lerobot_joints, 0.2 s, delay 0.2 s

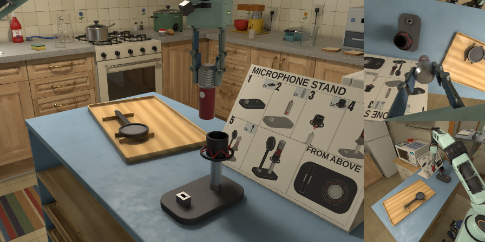R joints 17 52 -35 48 27 86 -67, 580 -336 273, 0 0 -100, -41 91 0, 45. Torso joints 430. Base. Camera 8 -957 490, 57 73 -37, 79 -62 0
{"j1.pos": 17.4, "j2.pos": 51.8, "j3.pos": -35.3, "j4.pos": 48.2, "j5.pos": 27.4, "j6.pos": 86.2, "j7.pos": -67.1, "grip.pos": 33, "t1.pos": 429.9, "forward.pos": 0.0, "left.pos": 0.0, "turn_left.pos": 0.0}

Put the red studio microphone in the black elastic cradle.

{"j1.pos": 28.8, "j2.pos": 54.7, "j3.pos": -35.3, "j4.pos": 39.1, "j5.pos": 28.3, "j6.pos": 91.6, "j7.pos": -64.8, "grip.pos": 26, "t1.pos": 430.1, "forward.pos": -0.1, "left.pos": -0.1, "turn_left.pos": 0.0}
